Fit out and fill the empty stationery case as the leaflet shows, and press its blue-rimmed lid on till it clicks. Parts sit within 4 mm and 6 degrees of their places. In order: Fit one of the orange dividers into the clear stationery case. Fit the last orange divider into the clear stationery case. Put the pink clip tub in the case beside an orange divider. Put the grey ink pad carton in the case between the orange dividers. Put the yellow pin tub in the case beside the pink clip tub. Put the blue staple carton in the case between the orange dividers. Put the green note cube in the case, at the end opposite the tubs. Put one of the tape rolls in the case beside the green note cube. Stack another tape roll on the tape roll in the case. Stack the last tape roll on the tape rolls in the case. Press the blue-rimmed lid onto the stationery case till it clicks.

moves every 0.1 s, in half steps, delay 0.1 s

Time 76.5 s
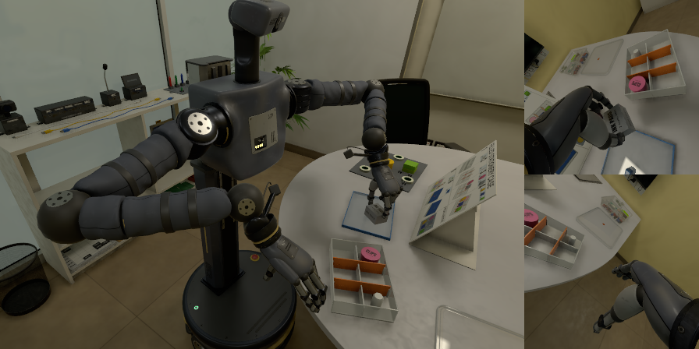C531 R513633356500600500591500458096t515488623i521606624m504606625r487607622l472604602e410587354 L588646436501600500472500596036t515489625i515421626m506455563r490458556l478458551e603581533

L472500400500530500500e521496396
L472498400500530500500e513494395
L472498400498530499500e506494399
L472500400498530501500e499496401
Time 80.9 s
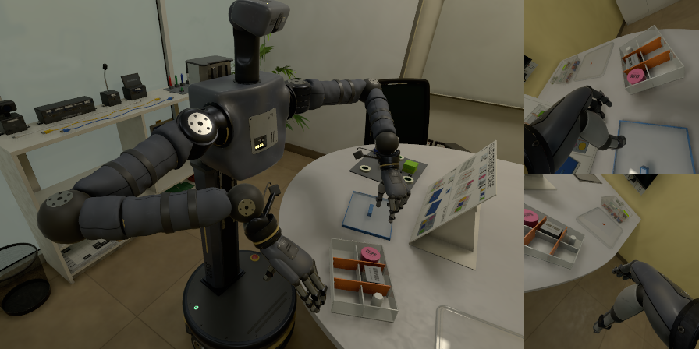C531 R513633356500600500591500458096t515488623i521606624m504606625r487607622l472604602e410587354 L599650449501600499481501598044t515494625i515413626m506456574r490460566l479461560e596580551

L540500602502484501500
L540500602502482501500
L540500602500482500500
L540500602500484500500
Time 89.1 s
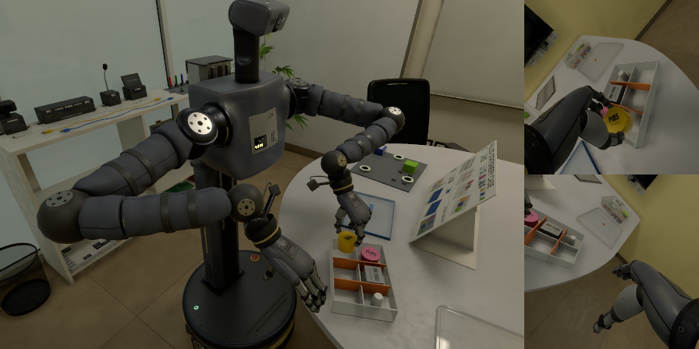C531 R513633356500600500591500458096t515488623i521606624m504606625r487607622l472604602e410587354 L560654415500600501439499579033t516487624i515422625m506455562r490457556l478458551e602592490

L500536500499500502500
L500534500
L500530500
L500522500t500488499e497504495
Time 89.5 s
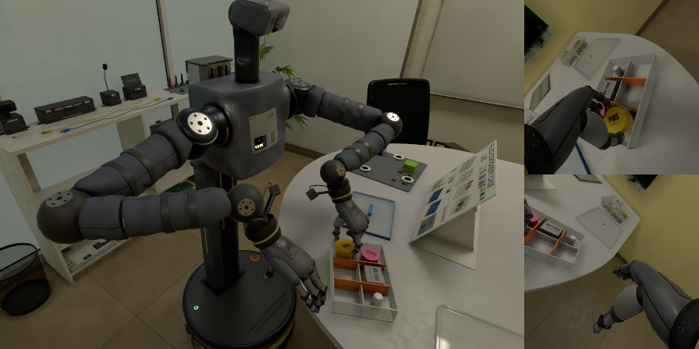C531 R513633356500600500591500458096t515488623i521606624m504606625r487607622l472604602e410587354 L560661415499600501439499579033t516487624i515422625m506455562r490457556l478458551e601597491

L500514500t500491499i501509499e499498496
L500506500t500497500i500503500e500502500
Lt500501500i500499500e498504499
Lt500502500i500498500
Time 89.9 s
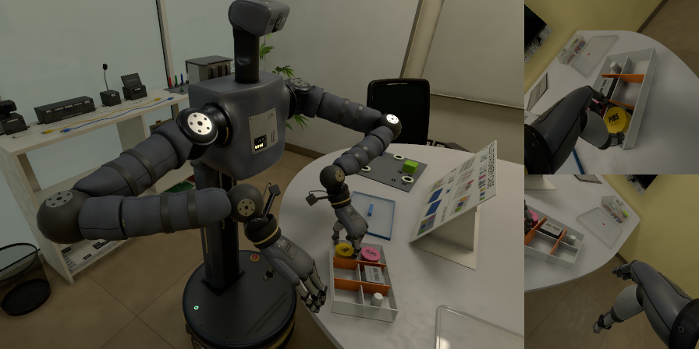C531 R513633355500600500591500458096t515488623i521606624m504606625r487607622l472604602e410587354 L560664415499600501439499579034t515487624i515421626m506455562r490457556l478458551e601597490

Lt500503500i500497500
Li500497500
Lt500501500m500501503r500501502l500501501
L500498500m500502507r501503503l501502505
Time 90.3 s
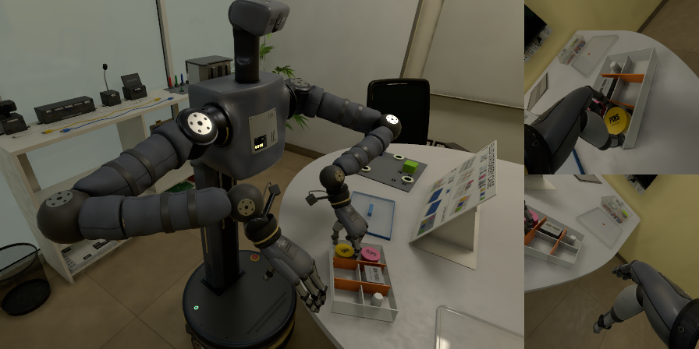C531 R513633355500600500591500458096t515488623i521606624m504606625r487607622l472604602e410587354 L560664415499600501439499579039t515490624i515418626m506455562r490457556l478458551e601597490

L499480502i500499500m500502507r500502506l500501504
L502460507t500498500i500501500m500500509r500501508l501501507
L511446524501498498500t500494500i500505500m500499505r500500506
L522444544501496498500t500498500i500501500m500499503r500500504
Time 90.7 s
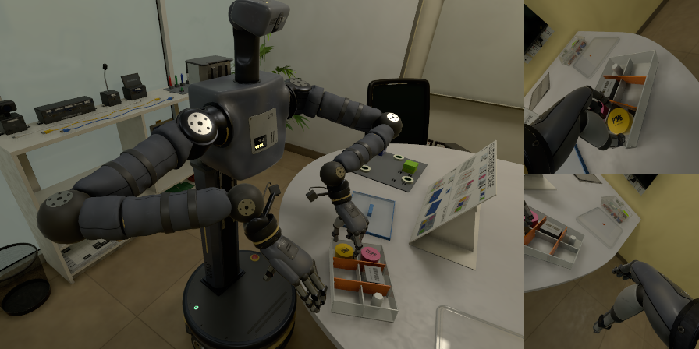C531 R513633355500600500591500458096t515488623i521606624m504606625r487607622l472604602e410587354 L560658416500600501439499579037t515489624i515418626m506457572r490460564l478460557e602593493

L533462571t500496500i500504500r500500501e519464581
L543484592500496500500t500501500i500498500
L547496600
L547500600502496501500i500498500
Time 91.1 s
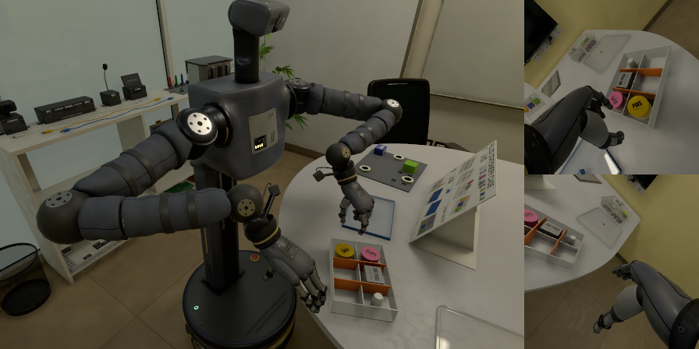C531 R513633355500600500591500458096t515488623i521606624m504606625r487607622l472604602e410587354 L568651433500600500436500577033t515486624i515420626m506456574r490460566l479461559e605588516

L545500599e480478640
L545500599500498500500e462478645
L546502589500496500500e453480634
L531502555
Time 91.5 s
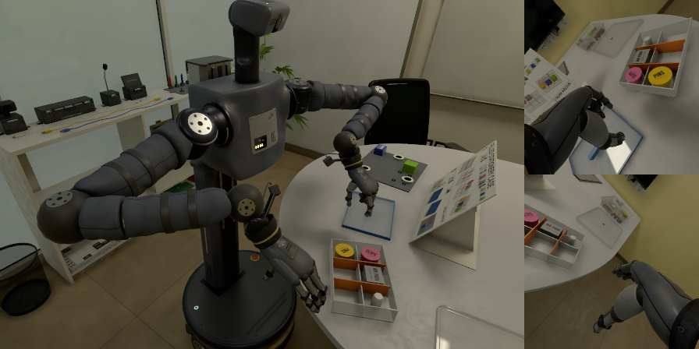C531 R513633355500600500591500458096t515488623i521606624m504606625r487607622l472604602e410587354 L578651452500600501435500576035t515487624i515419626m506456574r490460566l479461559e601585540

L511500518
hold
hold
hold
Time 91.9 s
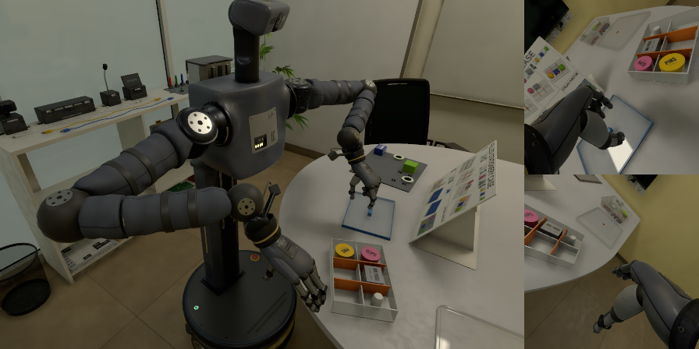C531 R513633355500600500591500458096t515488623i521606624m504606625r487607622l472604602e410587354 L582651459500600501434499575035t515487624i515419626m506456574r490460566l479461559e596583550

L512500516
L526500533
L541500552500498500500
L550498570500496500500
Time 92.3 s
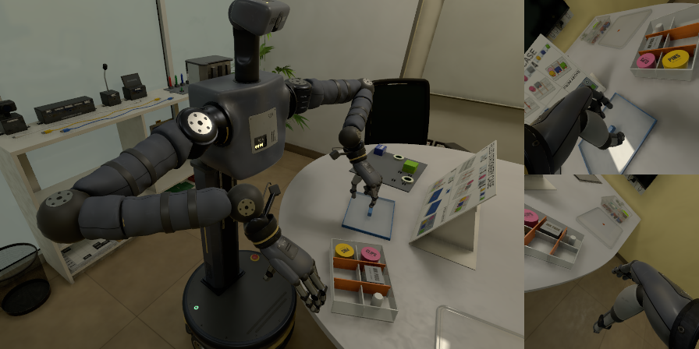C531 R513633355500600500591500458096t515488623i521606624m504606625r487607622l472604602e410587354 L585652464500600501434499575035t515487624i515419626m506456574r490460566l479461559e591582559

L553498581
L553498587499496502500
L552498591
L549500592500496500500e411492565
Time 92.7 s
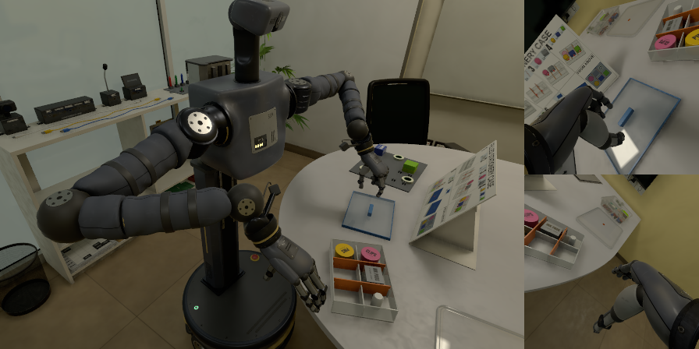C531 R513633356500600500591500458096t515488623i521606624m504606625r487607622l472604602e410587354 L597651482499600501432499573035t515487624i515419626m506456574r490460566l479461559e572578578

L547500594e415494552
L545498593500498500500e424488537
L544500595501496498500e435482528
L542502596501496498500e444482520
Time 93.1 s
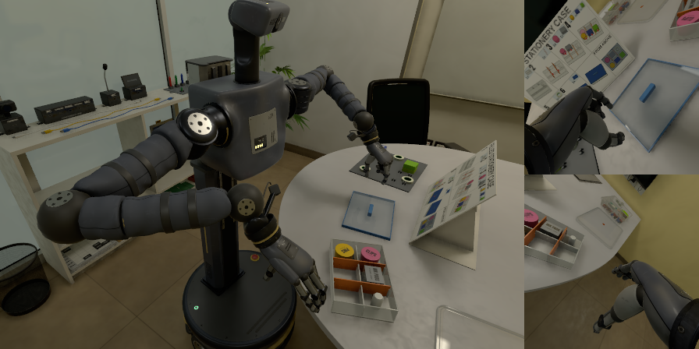C531 R513633356500600500591500458096t515488623i521606624m504606625r487607622l472604602e410587354 L608651502499600500430499571035t515487624i515419626m506456574r490460566l479461559e555576588

L540500596500498500500e451480516
L539500598500498500500e459480512
L539500598500496500500e469488507
L540500596e475498507
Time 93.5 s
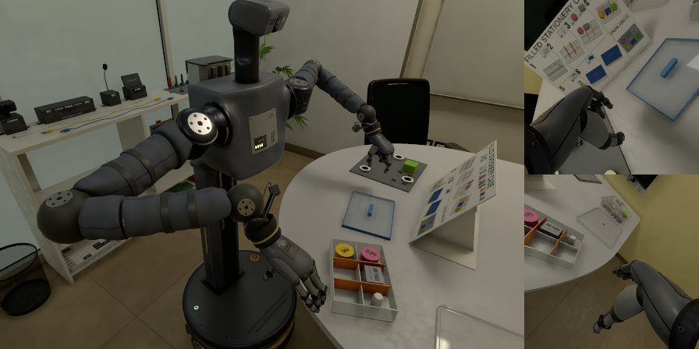C531 R513633356500600500591500458096t515488623i521606624m504606625r487607622l472604602e410588354 L617651524500600500428500569035t515487624i515419626m506456574r490460566l479461559e546572591

L540500596500498500500e479510506
L539500598500496500500e479518506
L537500597
L538500595502498501500
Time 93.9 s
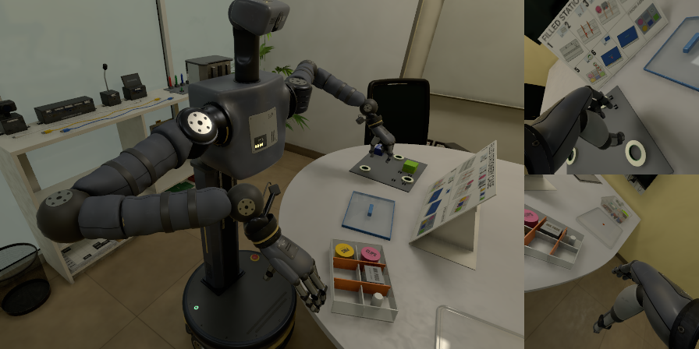C531 R513633356500600500591500458096t515488623i521606624m504606625r487607622l472604602e410587354 L626651545499600500426500567035t515487624i515419626m506456574r490460566l479461559e542576592

L540500596502498499500
L540500596501496498500
L540500596
L540500596500498500500
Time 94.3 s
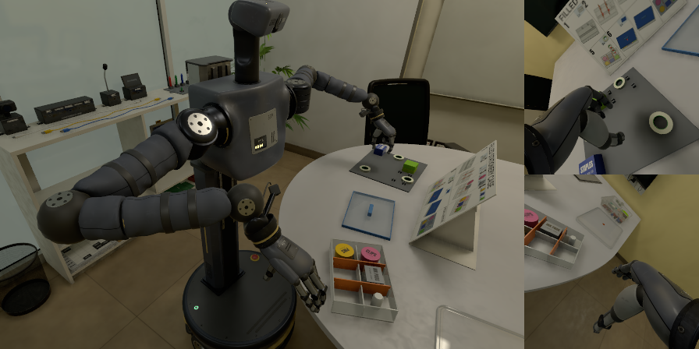C531 R513633356500600500591500458096t515488623i521606624m504606625r487607622l472604602e410587354 L635651566500600500424500565035t515487624i515419626m506456574r490460566l479461559e545581592

L540500596502496501500
L540502596
L535508590502496501500
L532514581
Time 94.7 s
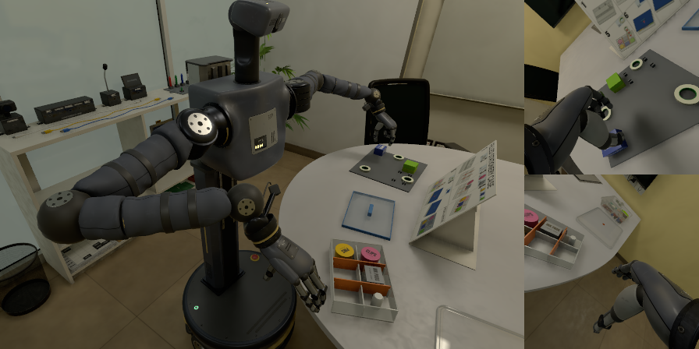C531 R513633356500600500591500458096t515488623i521606624m504606625r487607622l472604602e410587354 L644651587499600500423500564035t515487624i515419626m506456574r490460566l479461559e555585588

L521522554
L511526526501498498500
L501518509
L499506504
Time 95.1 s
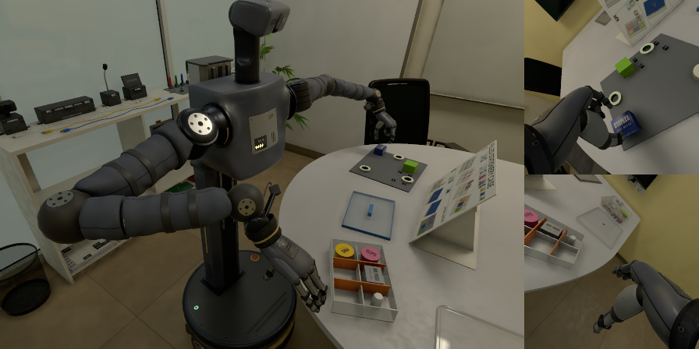C531 R513633356500600500591500458096t515488623i521606624m504606625r487607622l472604602e410587354 L648656597500600499422500563035t515487624i515419626m506456574r490460566l479461559e563587584

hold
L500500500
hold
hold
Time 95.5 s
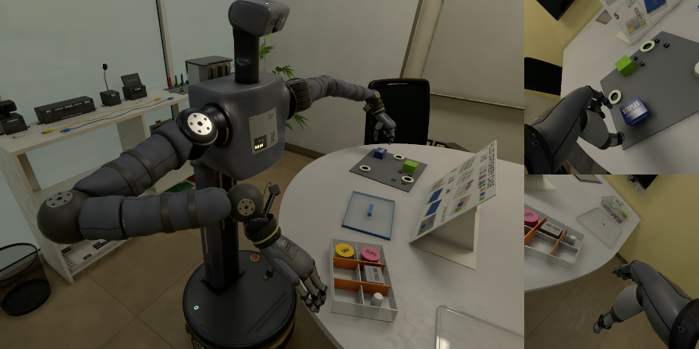C531 R513633356500600500591500458096t515488623i521606624m504606625r487607622l472604602e410587354 L648657597500600500422500563035t515487624i515419626m506456574r490460566l479461559e563587584

hold
L495500488
L492500472
L488500459
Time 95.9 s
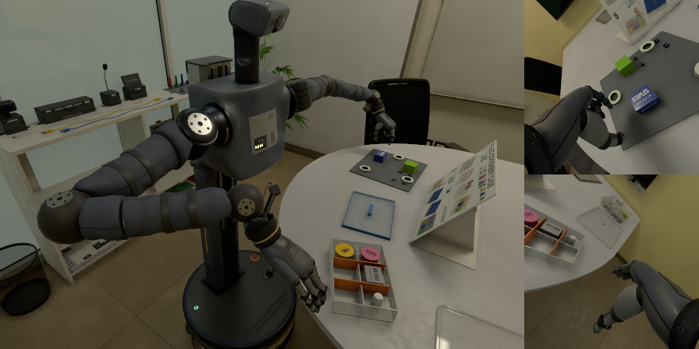C531 R513633356500600500591500458096t515488623i521606624m504606625r487607622l472604602e410587354 L648657595500600500422500563035t515487624i515419626m506456574r490460566l479461559e560587585

L484498451
L486498458
L490500470500500500500
L495500484
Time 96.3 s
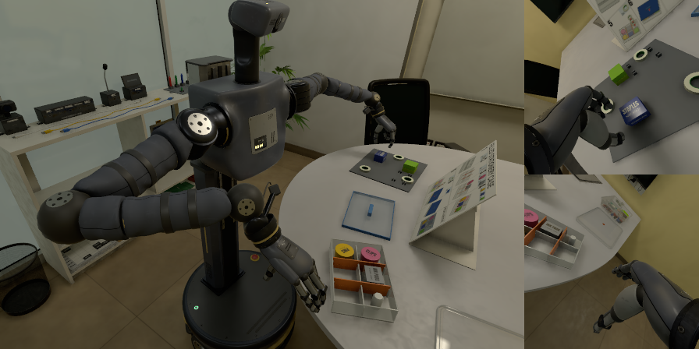C531 R513633356500600500591500458096t515488623i521606624m504606625r487607622l472604602e410587354 L645657586500600500422500563035t515487624i515419626m506456574r490460566l479461559e554585588

hold
hold
L500500500
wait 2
L496500486
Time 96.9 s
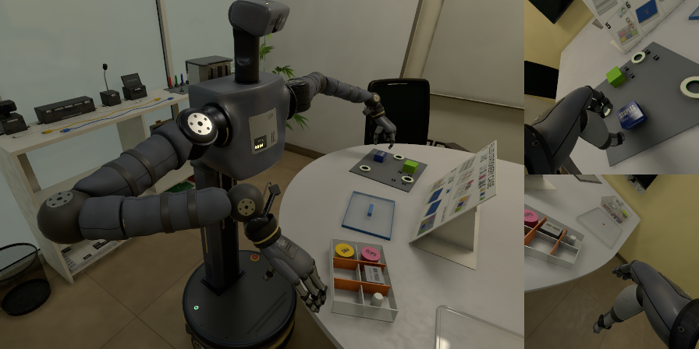C531 R513633356500600500591500458096t515488623i521606624m504606625r487607622l472604602e410587354 L644657585500600500422500563035t515487624i515419626m506456574r490460566l479461559e554585588

L493502475500498500500
L492510472500496500500
L492522477500496500500
L496530486
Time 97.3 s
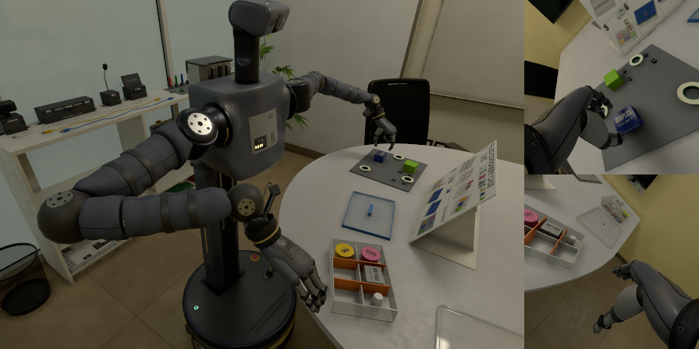C531 R513633356500600500591500458096t515488623i521606624m504606625r487607622l472604602e410587354 L643658580500600500421500561035t515487624i515419626m506456574r490460566l479461559e552584589

L499532496t500495500i500504500
L500524500i500505500
L500516500t500495500i500505500
L500508500t500496500i500505500
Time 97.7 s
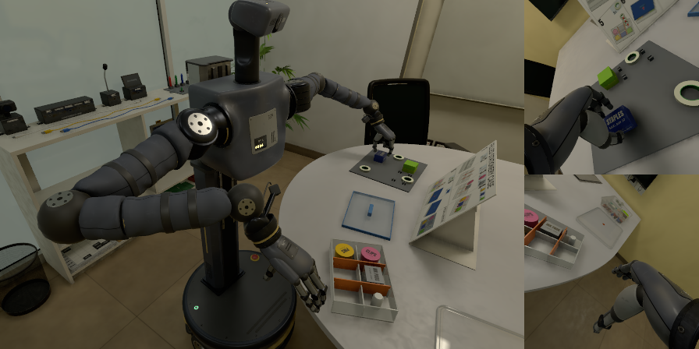C531 R513633356500600500591500458096t515488623i521606624m504606625r487607622l472604602e410587354 L642664579500600500421500561029t515483624i515423626m506456574r490460566l479461559e553586589

L500504500t500496500i500506500
Lt499500500i500506500
Lt500497499i500504499
Lt501492499i501507499m500500498r500499498l500500498
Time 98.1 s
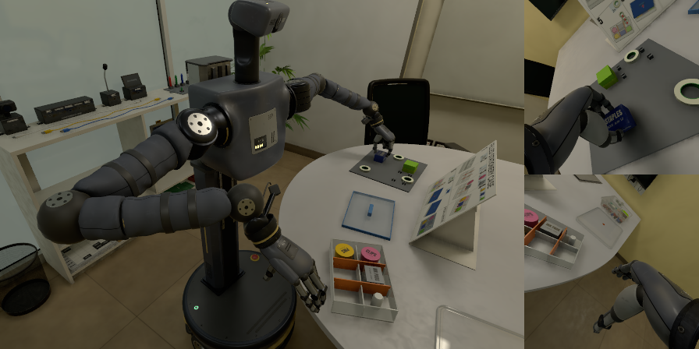C531 R513633356500600500591500458096t515488623i521606624m504606625r487607622l472604602e410587354 L642665579500600500421500561026t515483625i515426626m506456574r490460566l479461559e553586588

Lt501487498i501510498m500500497r500500497
L500496500m500500497r500500497l501500497
L500480500t501487498i501512498m500500497r500500497
L501462498m500500497r500500497l501499498
L499442498m500500497r500500497l500500498
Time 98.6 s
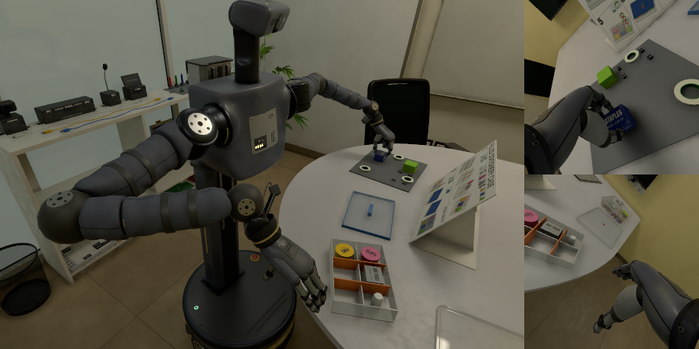C531 R513633356500600500591500458096t515488623i521606624m504606625r487607622l472604602e410587354 L643662579500600500421500561024t515481624i515427626m506456570r490460562l479460556e552585589

L495428490500504500500m500500497r500500497l500500498
L487432469500516500500
L475446444500528500500m500500497r500499497l500499498
L468468427500536500500
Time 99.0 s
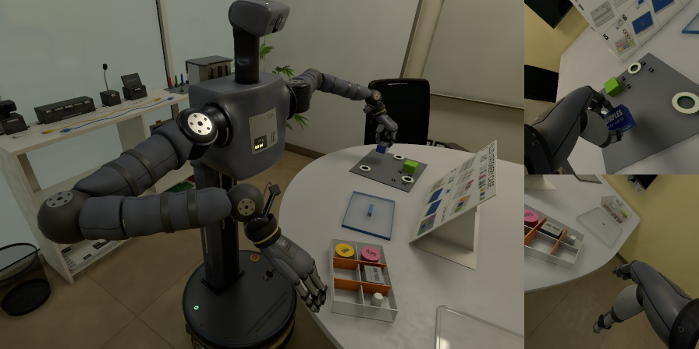C531 R513633356500600500591500458096t515488623i521606624m504606625r487607622l472604602e410587354 L640648574500600500426500567024t515481624i515427626m506456566r490460559l479460554e548581591

L462488417499536502500
L460498412499536502500t500488498m500499498r499499499l500499499
L460500411498536499500
L460500411498536499500
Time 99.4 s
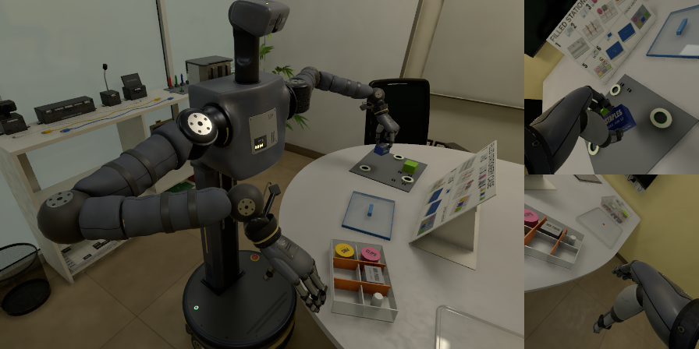C531 R513633356500600500591500458096t515488623i521606624m504606625r487607622l472604602e410587354 L632646556500600501447499585025t515481624i515427626m506455563r490459557l478459552e546580591

L460500412499536502500t501488498r500498499
L460498412499536502500
L460498412500536500500e519508493
L460500412500536500500
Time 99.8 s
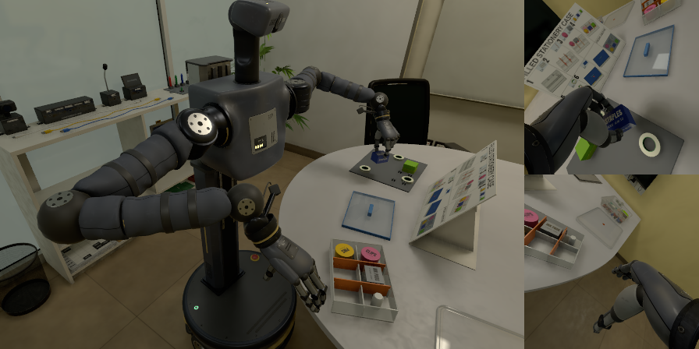C531 R513633356500600500591500458096t515488623i521606624m504606625r487607622l472604602e410587354 L622646536500600501473499596025t515481624i515427626m506455563r490457556l478458551e549580590

L460500411498536501500
L460500412498536501500
L460498412500536500500
L460498412500536500500
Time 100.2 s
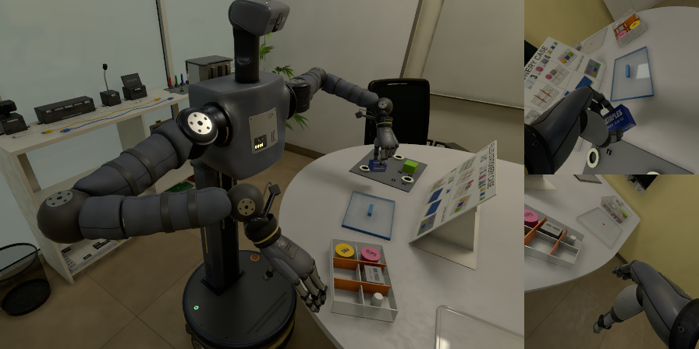C531 R513633356500600500591500458096t515488623i521606624m504606625r487607622l472604602e410587354 L613646517500600500500500600025t515481624i515427626m506455563r490457556l478458551e558580587

L460498412499536502500
L460498412499536502500
L460500412498536499500
L460500412498536499500
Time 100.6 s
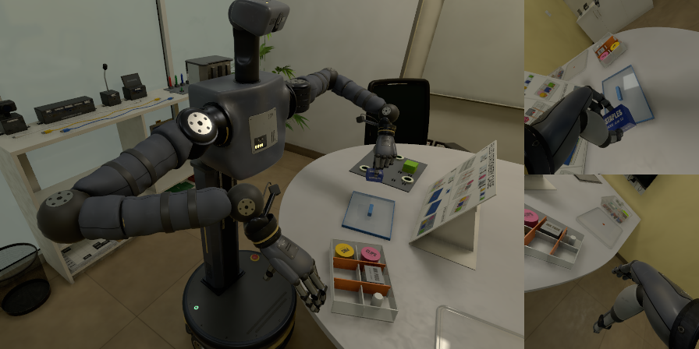C531 R513633356500600500591500458096t515488623i521606624m504606625r487607622l472604602e410587354 L604646497500600501528499596025t515481624i515427626m506455563r490457556l478458551e571579580

L460498412500536500500
L460498412500536500500
L460500412500536500500
L460500412500536500500e569496423
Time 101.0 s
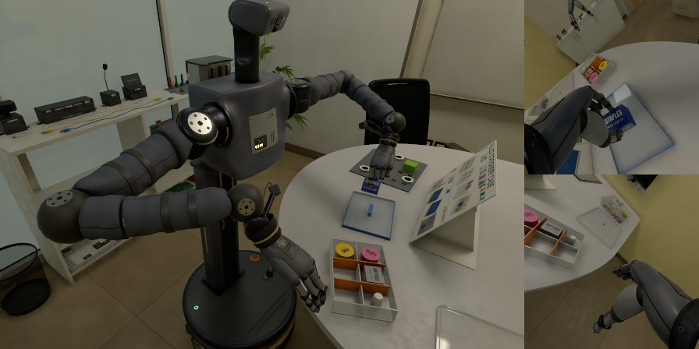C531 R513633356500600500591500458096t515488623i521606624m504606625r487607622l472604602e410587354 L595646478500600501554499584025t515481624i515427626m506455563r490457556l478458551e586579566

L460498412498536501500e566496413
L460498412498534501500e560496407
L460498412500534500500e553496401
L460498412500536500500
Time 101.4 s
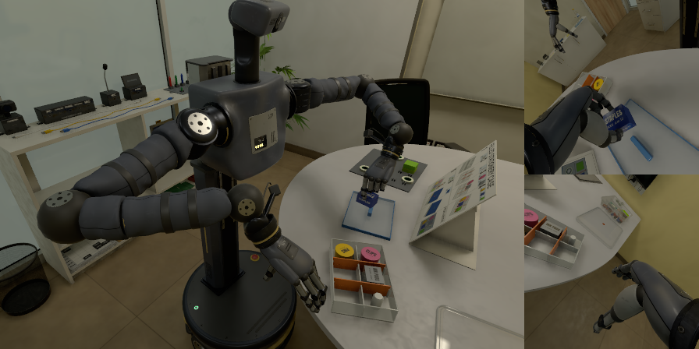C531 R513633356500600500591500458096t515488623i521606624m504606625r487607622l472604602e410587354 L586646459500600501574500567025t515481624i515427626m506455563r490457556l478458551e599578545

L460500412500536500500
L460498412498536499500
L460498412498536499500e520502385
L460498412498536499500e511502382
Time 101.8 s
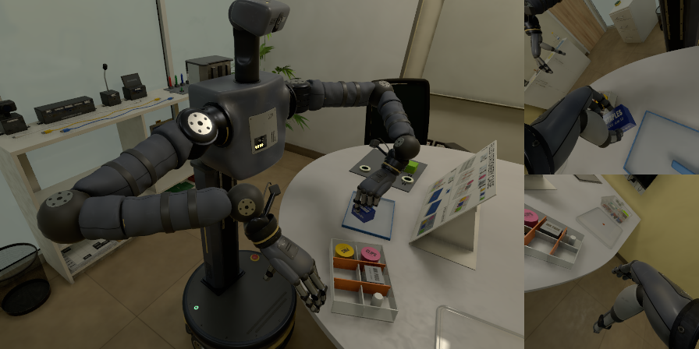C531 R513633356500600500591500458096t515488623i521606624m504606625r487607622l472604602e410587354 L577646439500600501590500543025t515481624i515427626m506455563r490457556l478458551e606579519

L460498412500536500500e501506379
L459500414500536500500e491506378
L460500412500534500500
L460498412498534499500
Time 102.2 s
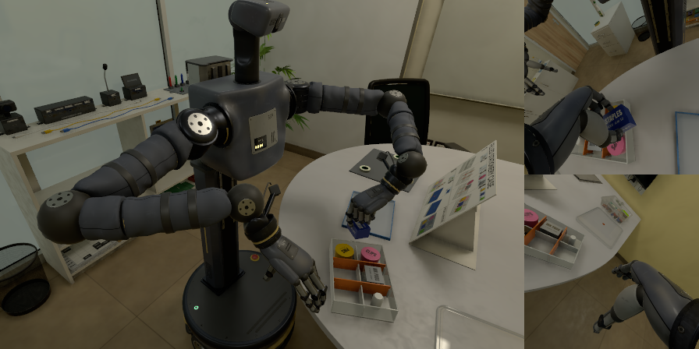C531 R513633355500600500591500458096t515488623i521606624m504606625r487607622l472604602e410587354 L567646420500600501599499517025t515481624i515427626m506455563r490457556l478458551e604581492

L459500414498536499500
L462508417500536500500e452514391
L466518427500532500500e447512400
L479528454500520500500
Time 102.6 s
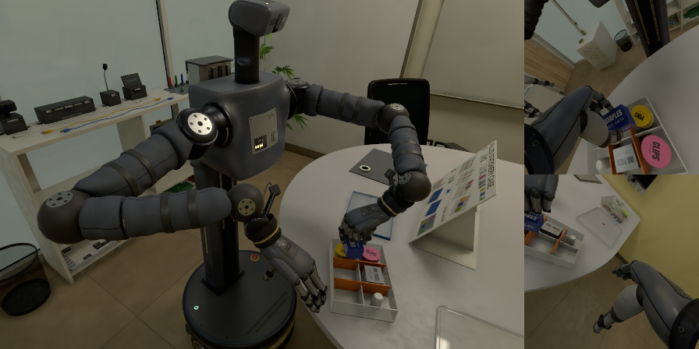C531 R513633355500600500591500458096t515488623i521606624m504606625r487607622l472604602e410587354 L559647401500600501599500490025t515481624i515427626m506455563r490457556l478458551e593585468

L491530481498508499500
L499520496
hold
hold
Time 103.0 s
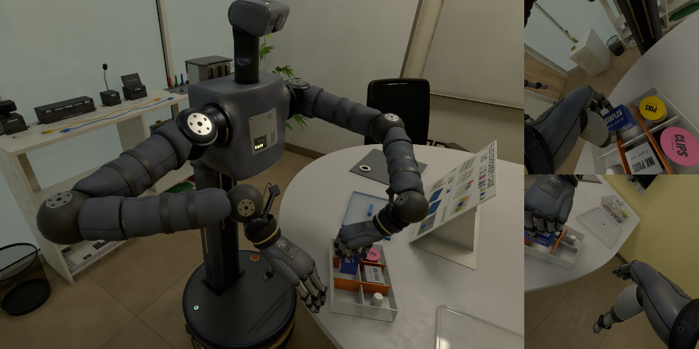C531 R513633356500600500591500458096t515488623i521606624m504606625r487607622l472604602e410587354 L556653397500600500599500483025t515481624i515427626m506455563r490457556l478458551e590588464

hold
hold
hold
hold
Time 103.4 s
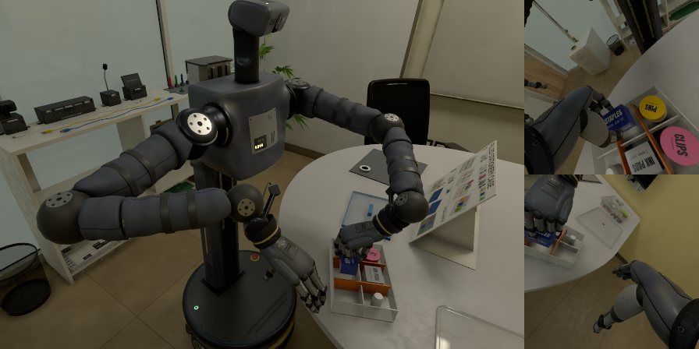C531 R513633355500600500591500458096t515488623i521606624m504606625r487607622l472604602e410587354 L556652397500600500599500483025t515481624i515427626m506455563r490457556l478458551e590587464

hold
L499510502500502500500
L499524502
L498530501
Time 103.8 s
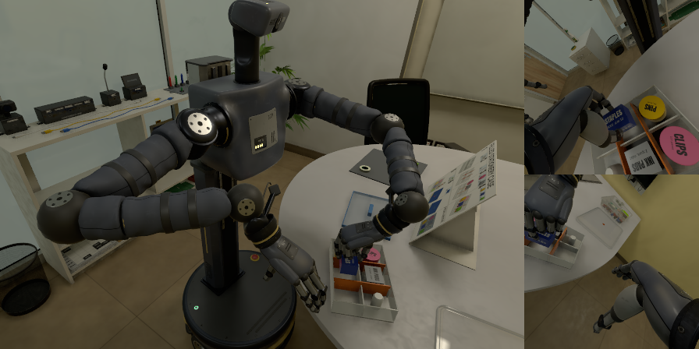C531 R513633355500600500591500458096t515488623i521606624m504606625r487607622l472604602e410587354 L556654397500600500598500483025t515481624i515427626m506455563r490457556l478458551e590589464

L498530501
L500522500
L500512500t501491499i501509498
L500504500t500497500i500503500
